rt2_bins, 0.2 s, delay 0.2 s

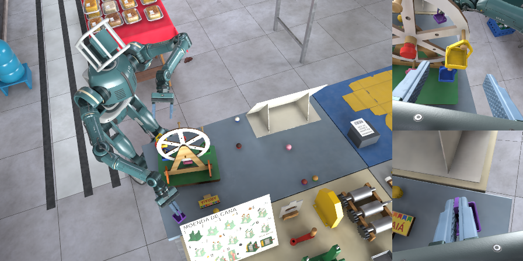R 735 -435 112, 68 -19 -71, -27 -96 0, 5. L 462 -109 348, 33 -70 -63, -87 -48 7, 76. Base. Camera 1274 -884 1631, -38 48 -79, 85 52 -9

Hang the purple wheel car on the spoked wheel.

0 128 128 128 128 128 128 249 128 128 128 128 128 128 80 125 153 111
